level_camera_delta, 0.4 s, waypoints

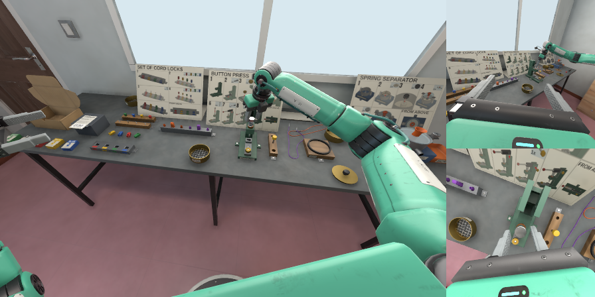R 132 410 616, -9 96 25, 93 0 37, 44. L -483 259 348, 76 7 64, 64 7 -76, 110. Camera 587, 0 70 71, 100 0 0

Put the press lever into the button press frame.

R552466473501517501500 L500500500
